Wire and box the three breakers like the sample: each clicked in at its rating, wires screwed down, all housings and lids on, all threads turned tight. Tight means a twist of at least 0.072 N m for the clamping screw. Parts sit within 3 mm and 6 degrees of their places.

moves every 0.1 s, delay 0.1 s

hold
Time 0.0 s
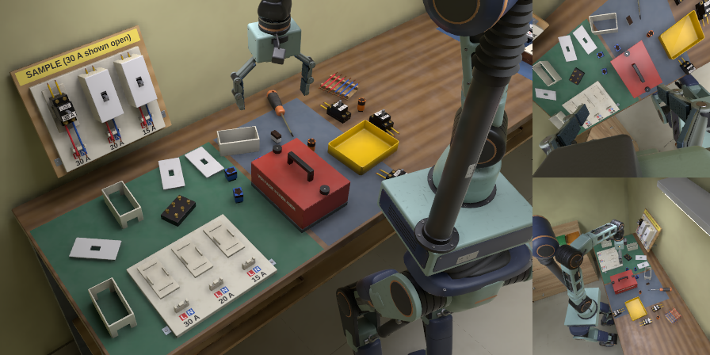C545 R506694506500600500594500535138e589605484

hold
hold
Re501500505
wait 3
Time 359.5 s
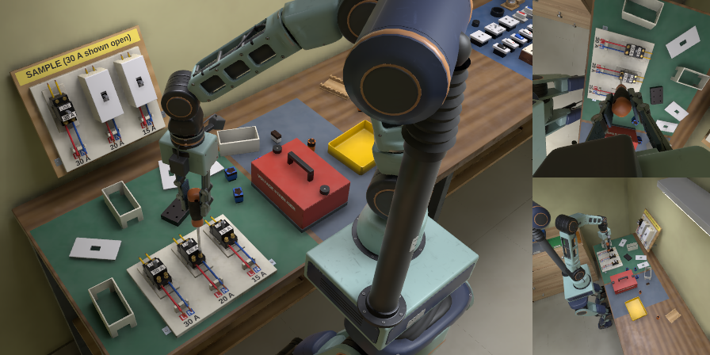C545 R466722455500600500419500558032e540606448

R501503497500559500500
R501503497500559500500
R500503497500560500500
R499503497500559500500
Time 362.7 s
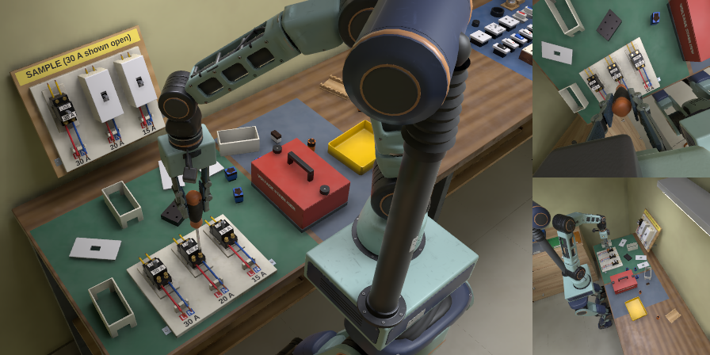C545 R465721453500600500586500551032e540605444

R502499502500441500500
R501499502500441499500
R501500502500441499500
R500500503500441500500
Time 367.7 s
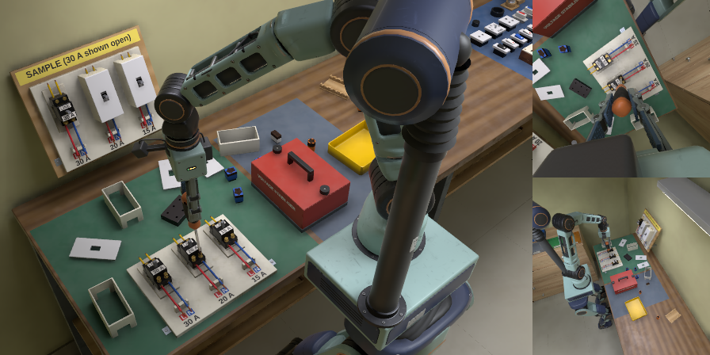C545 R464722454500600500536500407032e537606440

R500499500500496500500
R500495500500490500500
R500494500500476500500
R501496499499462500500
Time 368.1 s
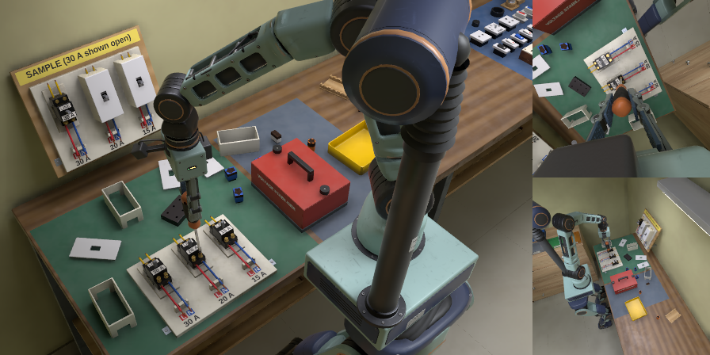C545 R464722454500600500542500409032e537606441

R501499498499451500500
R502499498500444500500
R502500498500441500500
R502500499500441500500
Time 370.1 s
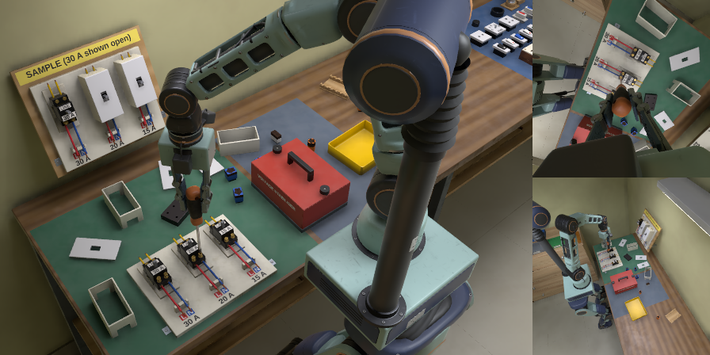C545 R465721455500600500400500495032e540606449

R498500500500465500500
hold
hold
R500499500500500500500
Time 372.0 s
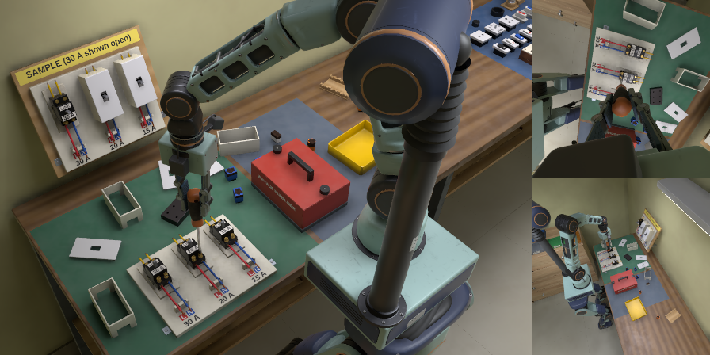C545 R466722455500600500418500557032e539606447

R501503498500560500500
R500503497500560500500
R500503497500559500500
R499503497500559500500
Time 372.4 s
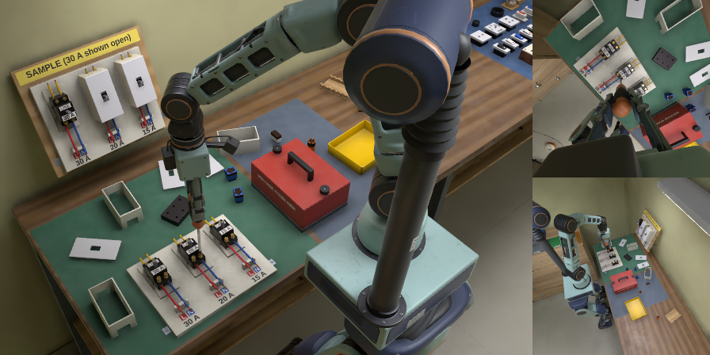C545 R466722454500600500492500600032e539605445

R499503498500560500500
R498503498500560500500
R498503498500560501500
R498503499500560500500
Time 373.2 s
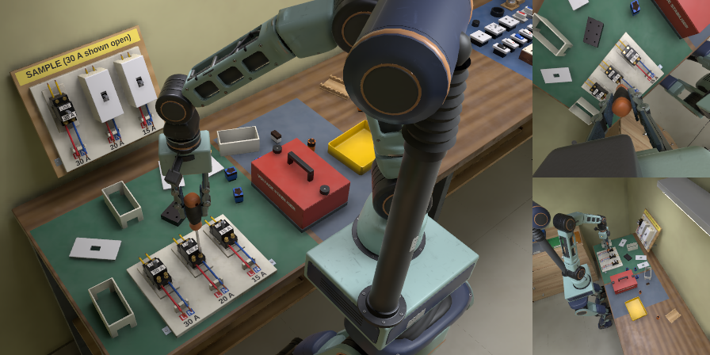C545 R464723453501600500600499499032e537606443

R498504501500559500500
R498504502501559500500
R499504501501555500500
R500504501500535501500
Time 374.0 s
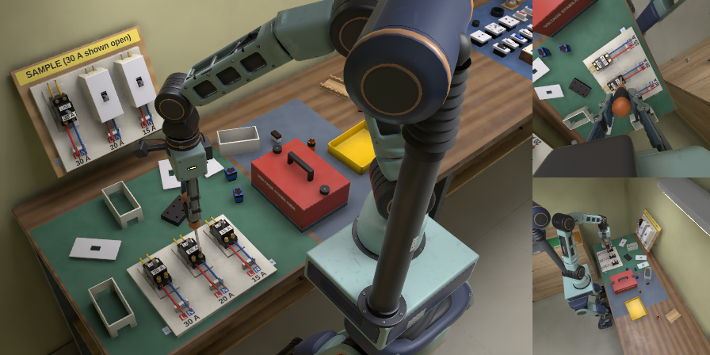C545 R464723454500600500537500407032e537606440

hold
R500499499500496500500
R500495499500490500500
R500494499500476500500
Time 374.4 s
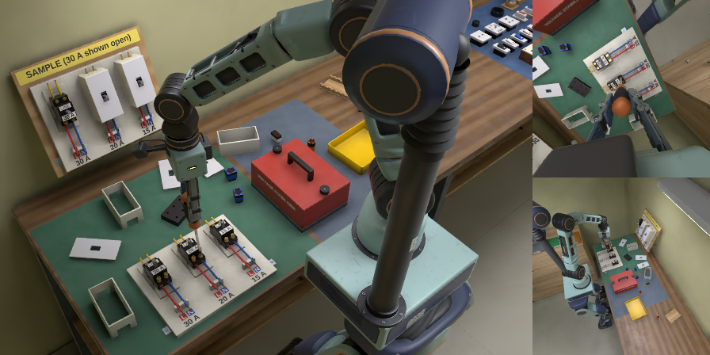C545 R464722454500600500541500409032e537606440

R501496498500462500500
R501498498500451500500
R502499498500444500500
R502500499499442500500
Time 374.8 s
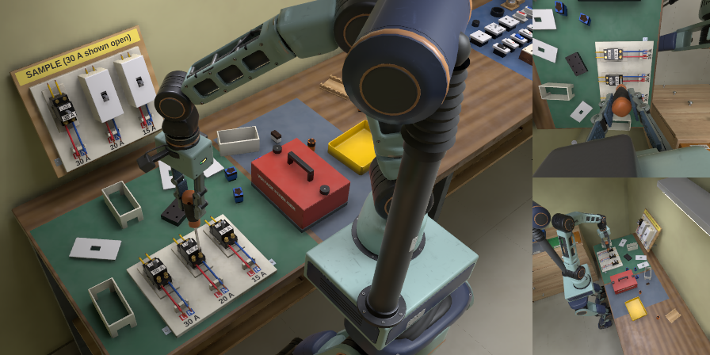C545 R464721453500600500591500458032e539606442

R502500499499442500500
R503500499500440500500
R503500500500441500500
R502500501500442500500
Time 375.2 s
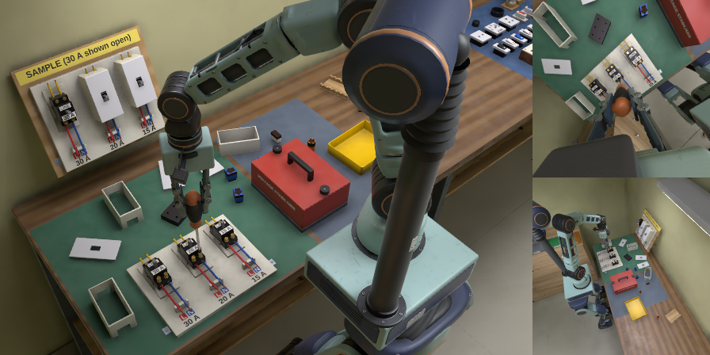C545 R465721453500600500590500543032e540605443

R502500501500441499500
R502500501500441500500
R501500502500441500500
R501500503500440500500
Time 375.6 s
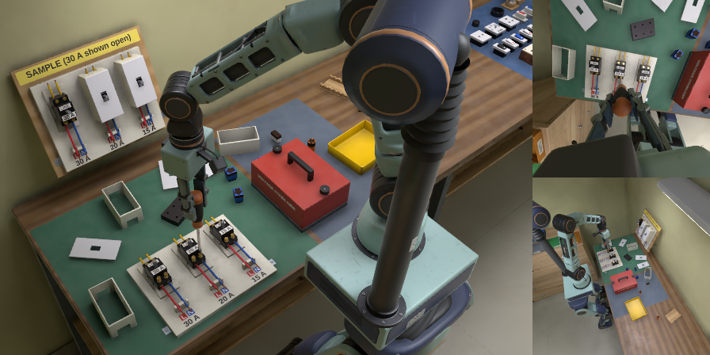C545 R466721453500600500535500594032e540605444

R501500503500441500500
R500500503500442500500
R499500502500441500500
R499500502500441499500
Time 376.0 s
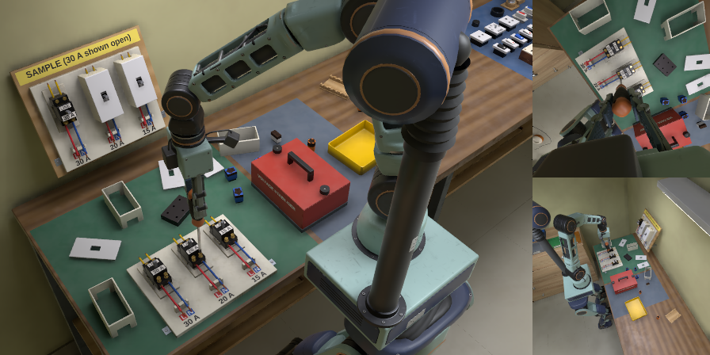C545 R466721455500600500440500580032e541605447

R498500502500441499500
R498500502500441500500
R498500501500441500500
R498500500499442500500
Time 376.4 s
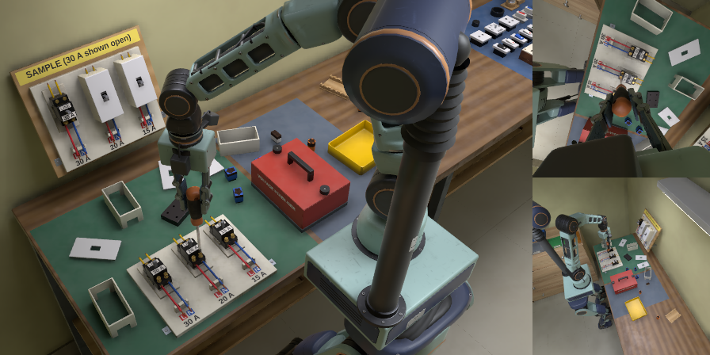C545 R465721455500600500400500505032e540606449

R498500500499445500500
R499500501500466500500
hold
R500500499500498500500
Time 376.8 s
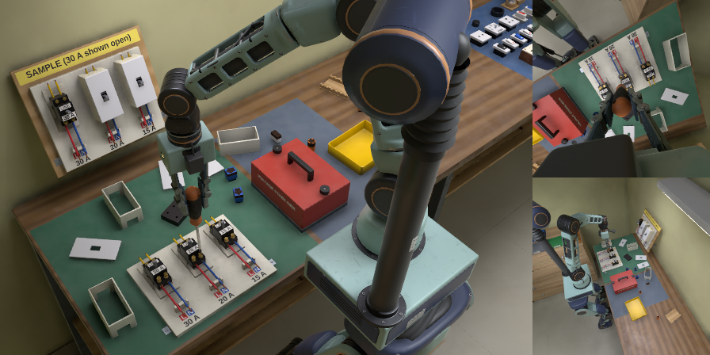C545 R465721455500600500411500454032e540606451

hold
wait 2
R499502500
R499504500
R499505500500502500500
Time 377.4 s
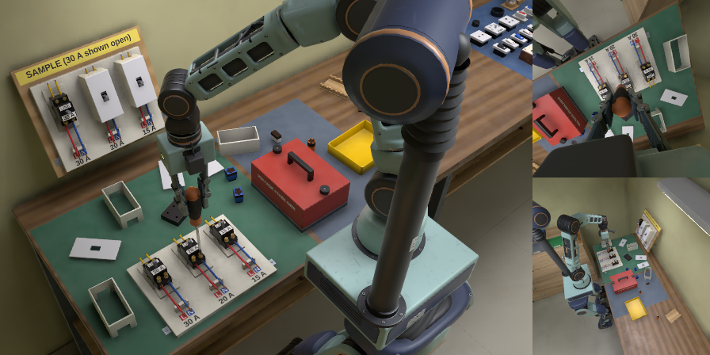C545 R464722455500600500411500454032e539606451

R500505500500508500500
R501503499500524500500
R502503500500540501500
R503503499500551501500
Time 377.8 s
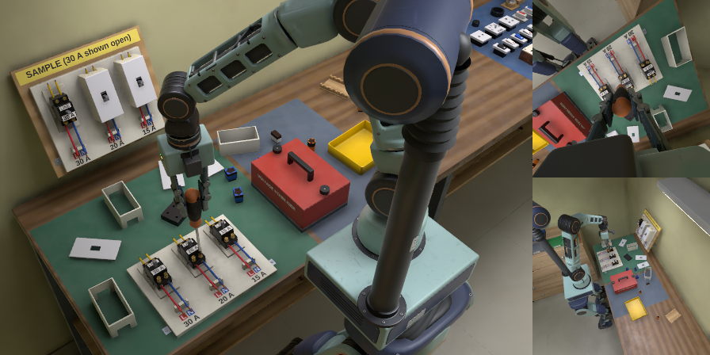C545 R465723455500600500403500477032e539606450

R502503499500557500500
R502503498500559500500
R502503498499560500500
R502503498499561500500
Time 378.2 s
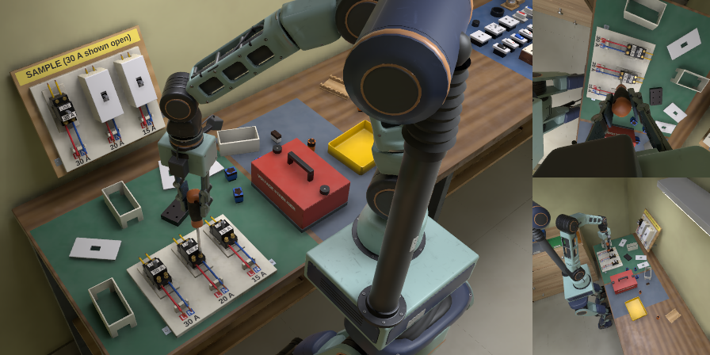C545 R466723455500600501417500556032e539606448

R501503497499560500500
R500503497500559500500
R500503497500560500500
R499503497499560500500
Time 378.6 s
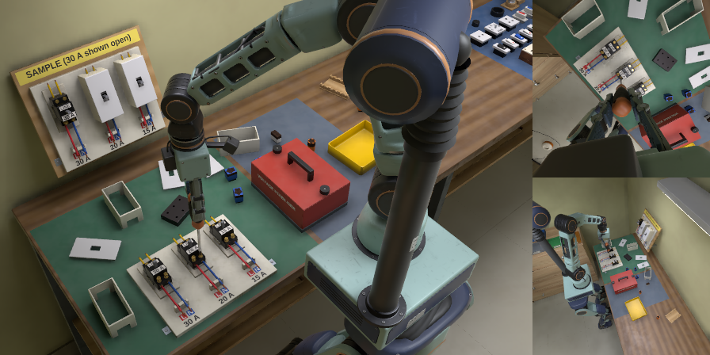C545 R466723454500600501491499600032e539606446

R499503497499559501500
R498503498499560501500
R498503498499560501500
R497503499499560500500e496501493
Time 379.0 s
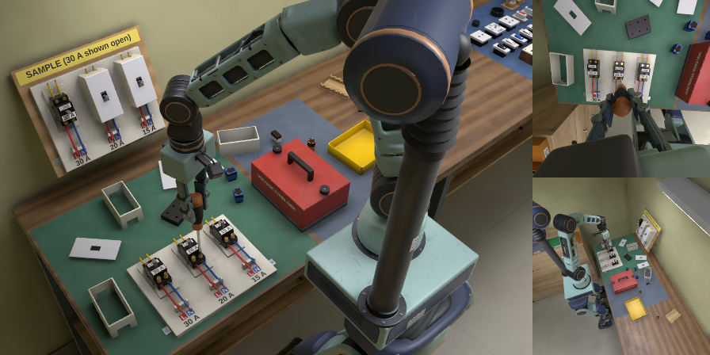C545 R465723453500600501571500570032e539606444

R497503499500560500500
R497503499500561501500
R498503500500560501500
R498503501499560501500
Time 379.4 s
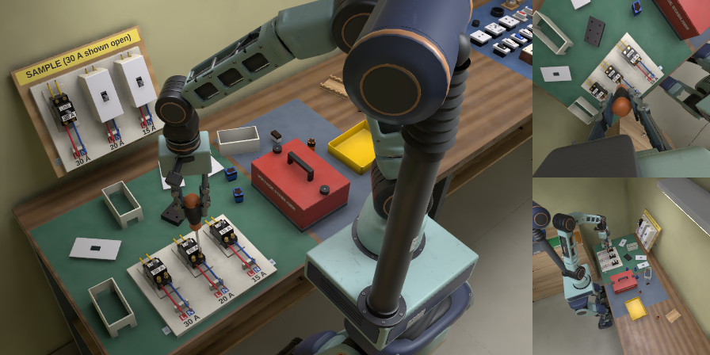C545 R464723453500600501600500490032e537606441

R498503502500561501500
R498503502500561501500
R499503502500556501500
R499503501500536500500
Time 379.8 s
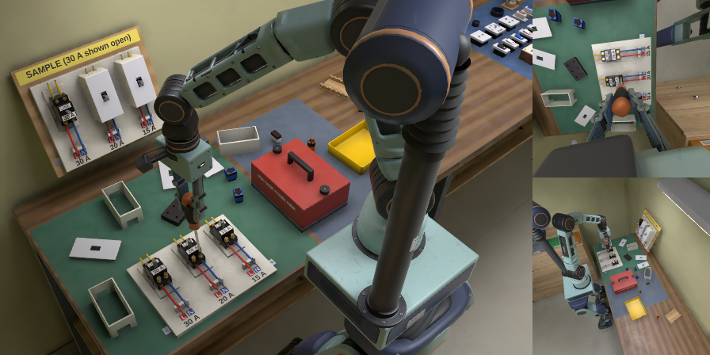C545 R464723453500600500565500424032e537606440

R499503500500514500500
R500503500
hold
hold
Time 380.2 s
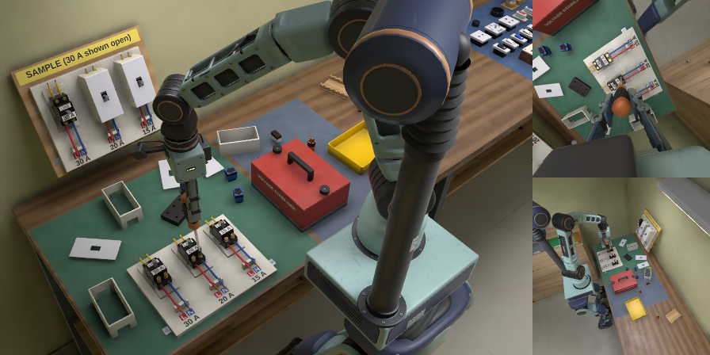C545 R463723454500600501538500408032e536606440

hold
R500502500499496500500
R500501500499492500500
R500498500500494500500
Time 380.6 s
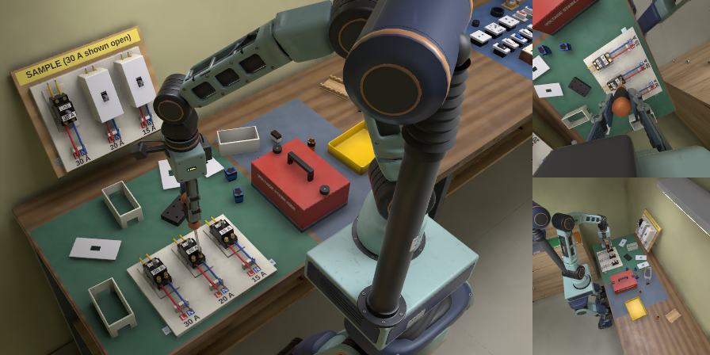C545 R463723454500600500542500409032e536606440

R500495500
hold
hold
hold
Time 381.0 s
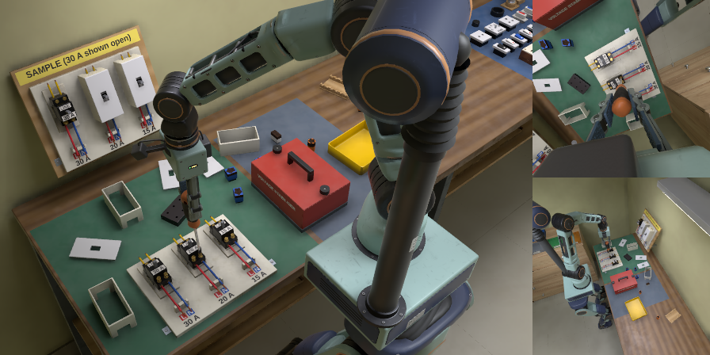C545 R463721454500600500545500411032e537606440

R500496500
R500494500500498500500
R500494499500489500500
R500497499500477500500
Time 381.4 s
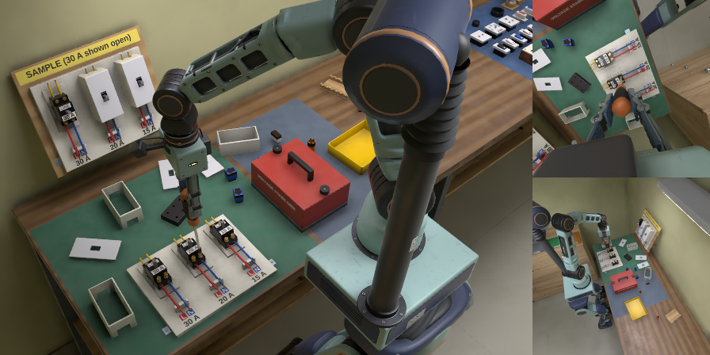C545 R463720454500600500551500414032e538606440

R500499498500462500500
R500500498499451500500
R501500497499445500500
R501500497500444500500
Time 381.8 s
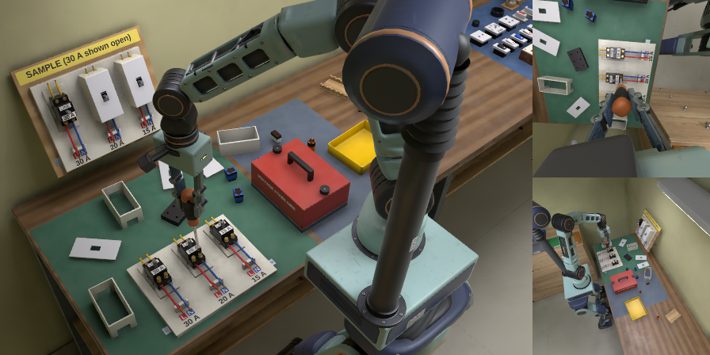C545 R463719453500600500594500465032e539605441

R501500498500444500500
R501500499500444500500
R501500500499444500500
R501500500500444500500
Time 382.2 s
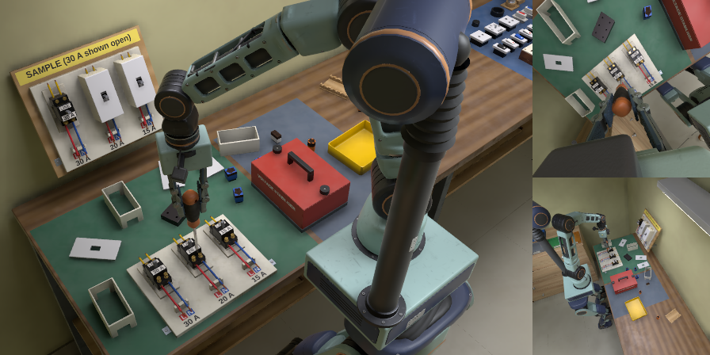C545 R464719452500600500588500547032e540605443

R501500500500444500500
R501500500500444499500
R500500501500444499500
R499500502500444500500
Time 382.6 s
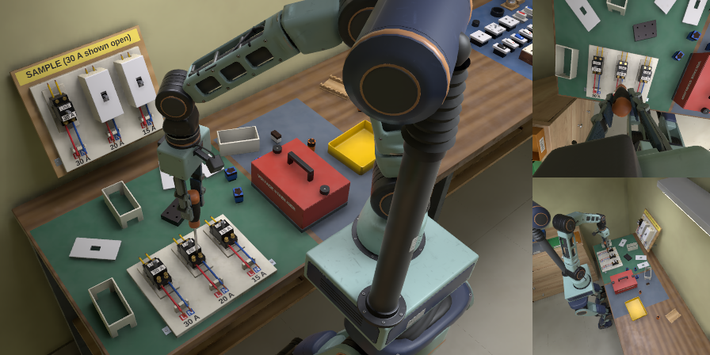C545 R464720452500600500524500597032e540605444

R499500502500444500500
R499500502500444500500
R498500501500444500500
R498500501499443500500
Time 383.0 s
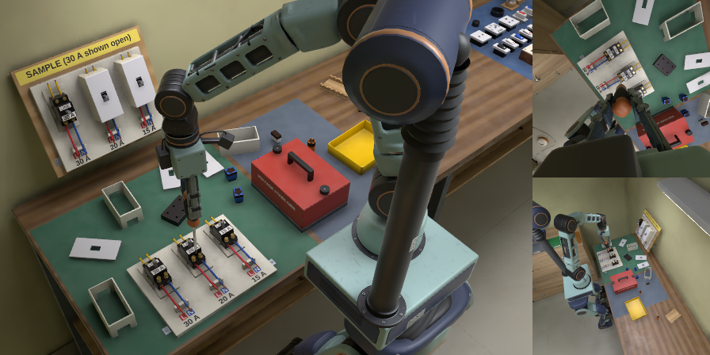C545 R464720453500600500453500588032e539606446

R497500501499444500500
R497500501500445500500
R497500500500444500500
R496500499500444500500
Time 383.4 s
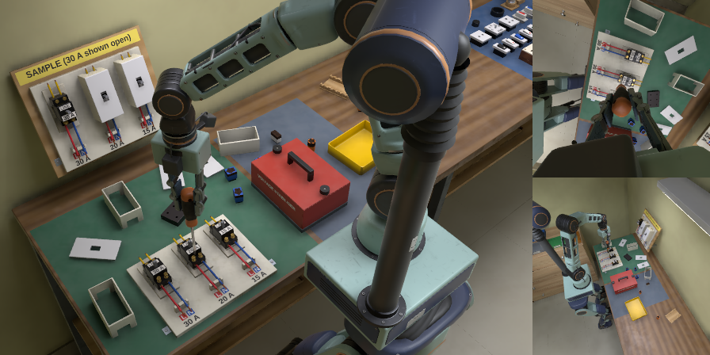C545 R463720453500600500403500524032e539606448

R496500499500443500500
R496500499500443500500
R497500499500444500500
R497500498499449500500
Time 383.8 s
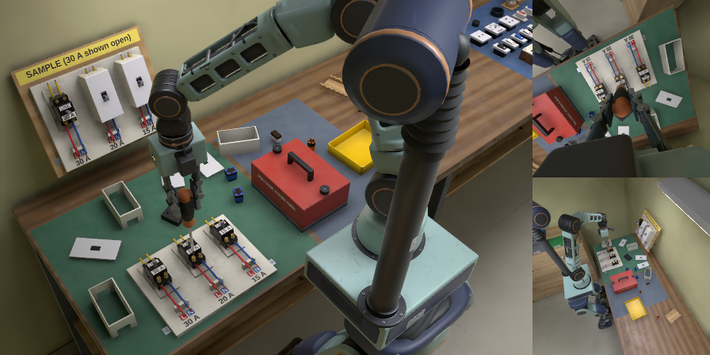C545 R461720453500600500424500434032e537607451

R498500498499468500500
hold
R500500500500498500500
hold
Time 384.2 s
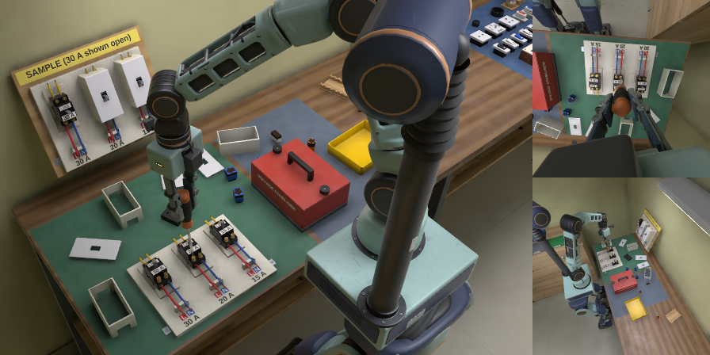C545 R460720452500600500446500416032e537607453

hold
R500503500
R500506500
R500507500500503500500
R501505500500508501500
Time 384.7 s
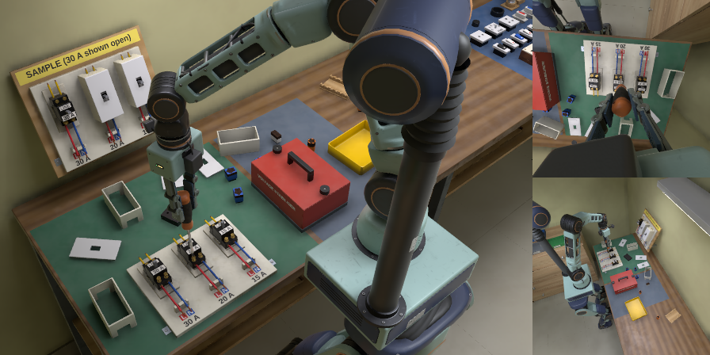C545 R460722452500600500446500416032e536608453

R501504501500523501500
R501503501500540500500
R501504501500550500500
R502504500501553500500
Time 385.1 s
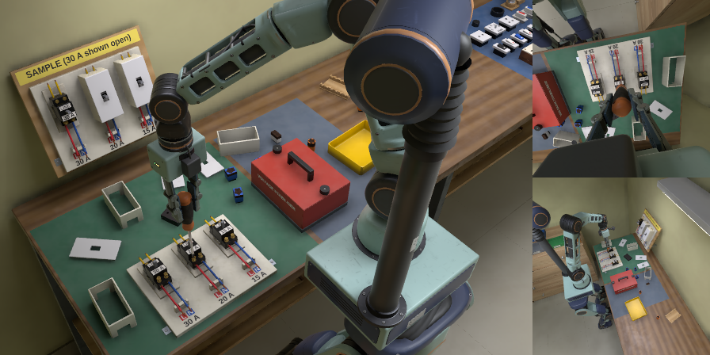C545 R461722453500600500416500446032e536607451

R503504500501556500500
R503504500500556500500
R503504500500556500500e501499491
R502504499500555500500
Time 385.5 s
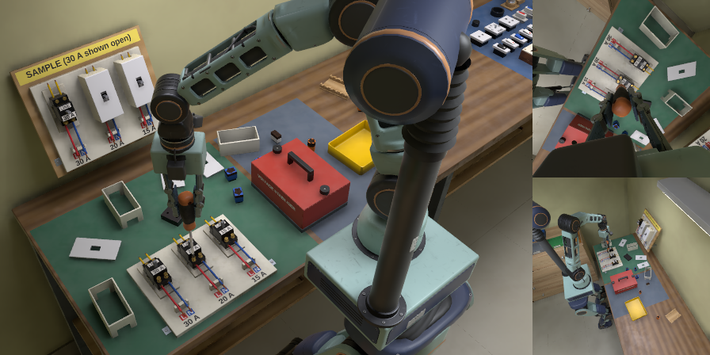C545 R462722453500600500403500524032e537607448

R502504498500555500500
R501504498500555500500
R501504497500555500500
R500504497500555500500
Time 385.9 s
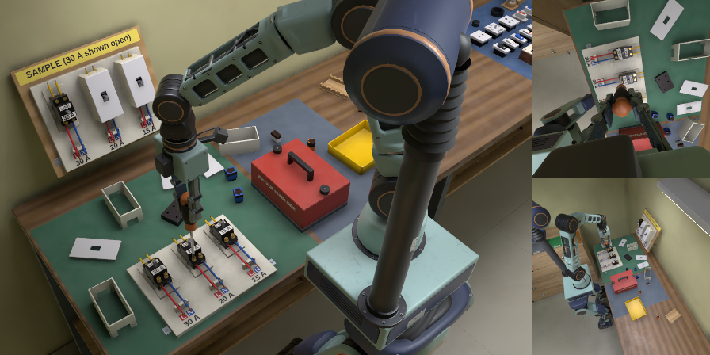C545 R462722452500600500443500582032e537606446

R500504497500555500500
R499504498500555500500
R499504498500555500500
R499504498500555500500
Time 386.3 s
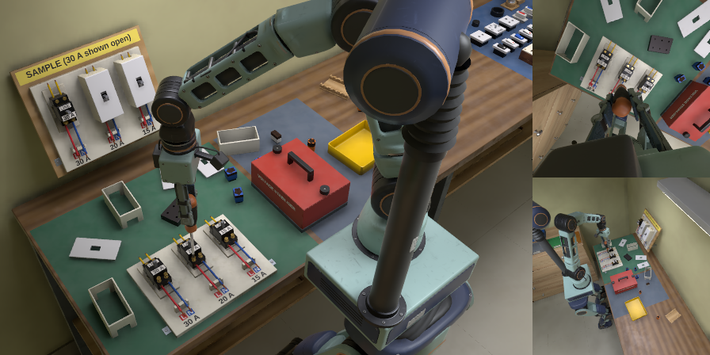C545 R462722451500600500530500595032e537606444

R498504498500555501500
R498504499500555501500
R497504499500555500500
R497504500500555500500
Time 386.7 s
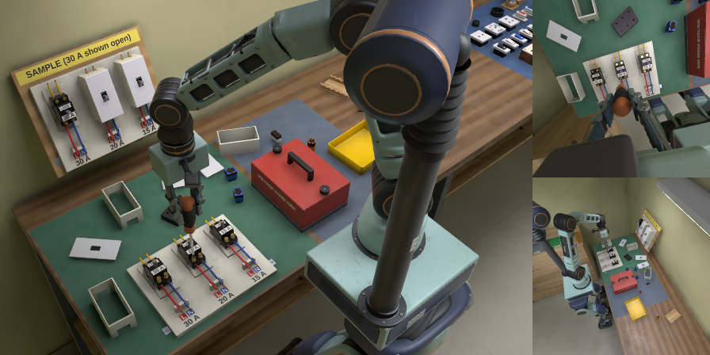C545 R462722450500600500590500543032e536607442

R498504500500555501500
R498504501500556501500
R498504501500555501500
R497504502500556500500
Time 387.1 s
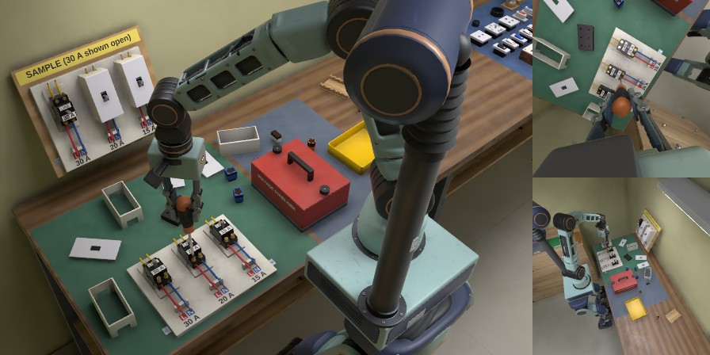C545 R461722450500600500593500464032e535607440

R498504502500556500500
R499504502500551501500e498501492
R500504501501533501500
hold
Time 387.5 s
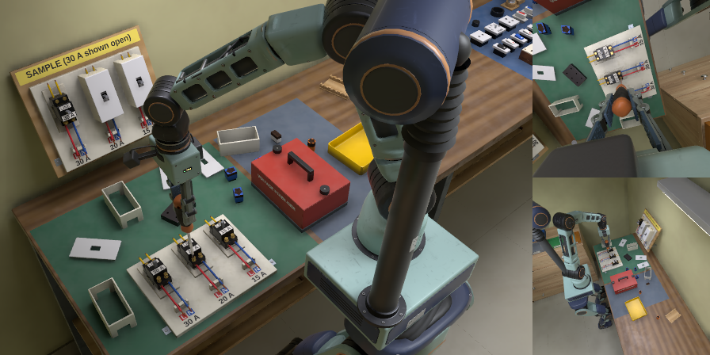C545 R460722451500600500543500410032e534607437

hold
hold
hold
hold
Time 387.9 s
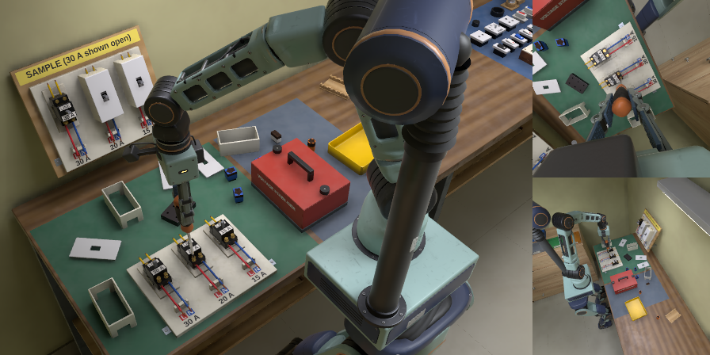C545 R460722451500600500539500408032e534607437

Re500500504
hold
Re500500507
R500500500500497500500
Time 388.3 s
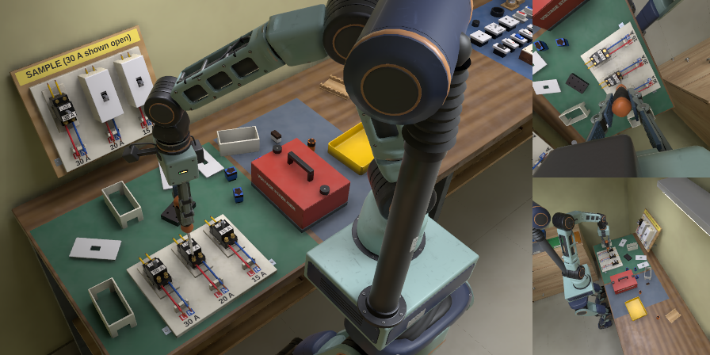C545 R460722451500600500539500408032e534607439

R500496500500491500500
R500494499500477500500
R501495499500463501500
R501498499499452500500
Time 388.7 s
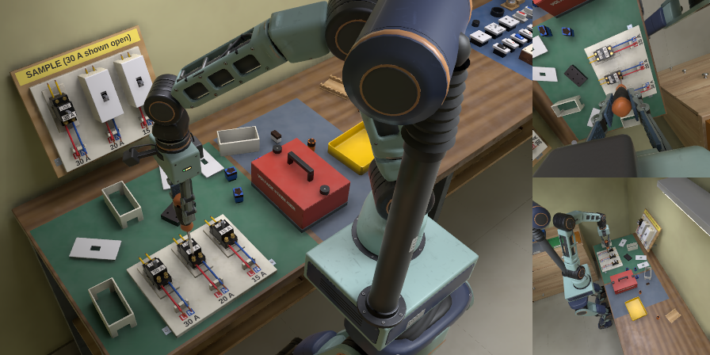C545 R460720451500600500566501425032e536607440

R502500498499445500500
R502500498500442500500
R503500499500441500500
R502500499500441499500
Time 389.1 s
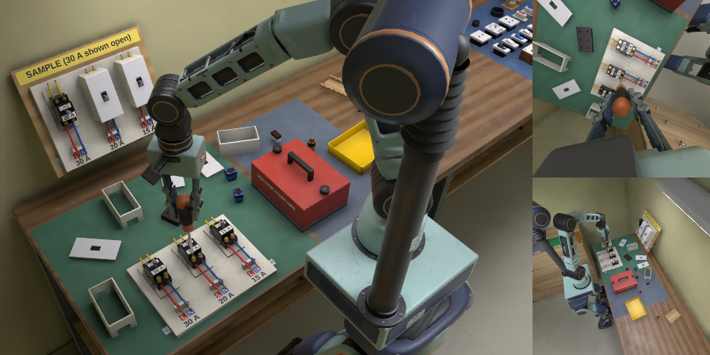C545 R461720450500600500600500501032e537606442

R502500500500441499500
R502500501499441500500
R503500502499441500500
R502500502500441500500
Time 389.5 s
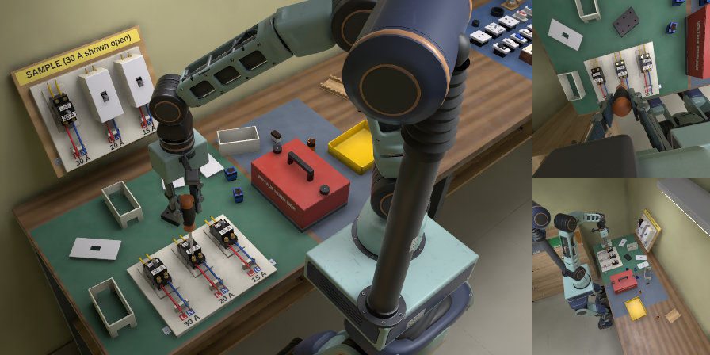C545 R462720450500600500563500578032e538606445

R502500501500441500500
R501500502500441500500
R501500503500441500500
R500500503500441500500e499500501
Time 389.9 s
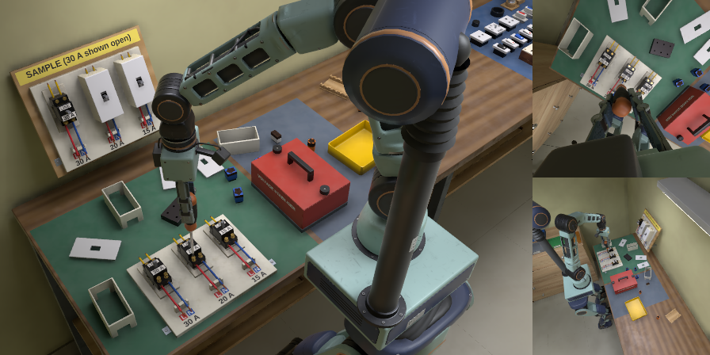C545 R462721451500600500480500598032e538606447

R499500502500442499500
R499500502500441500500
R499500503500440500500
R498500502500441500500
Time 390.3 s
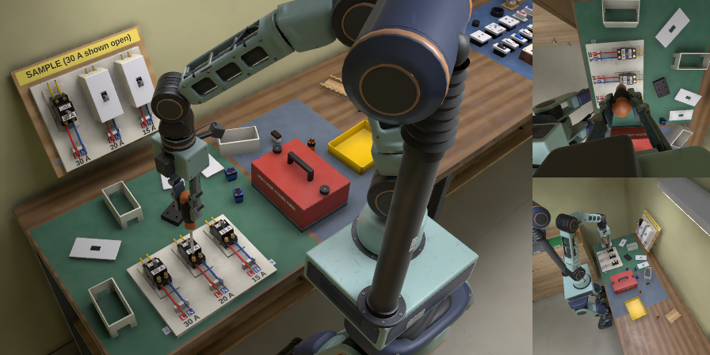C545 R462721452500600500412500547032e538606448

R497500501500441500500
R497500500500441500500
R498500500500444500500
R498500500500464500500
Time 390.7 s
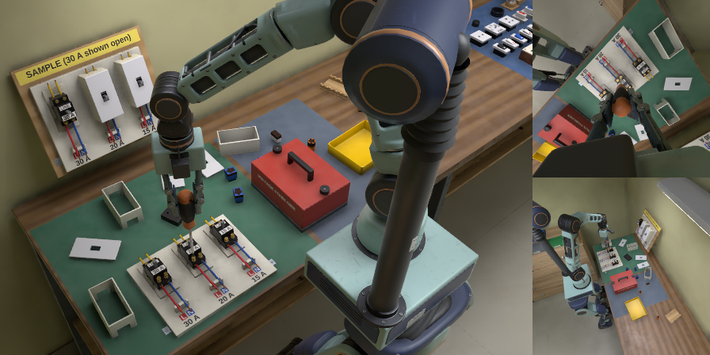C545 R461721453500600500407500463032e537607451

R499499500500486500500
hold
hold
hold
